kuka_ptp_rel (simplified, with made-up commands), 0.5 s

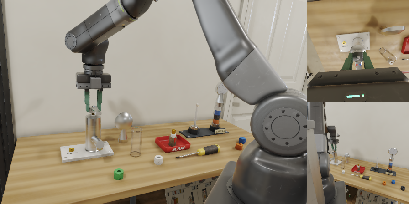R joints -3 46 74 -1 60 38, 641 -45 173, 0 -1 -100, -56 -83 1, 28. Torso joints 502. Base. Camera 91 495 415, 48 -84 -26, -85 -51 8

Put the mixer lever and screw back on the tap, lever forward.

PTP_REL {A1 -0.82, A2 -1.46, A3 3.02, A4 -2.78, A5 -4.55, A6 2.55}
GRIP(0.0)
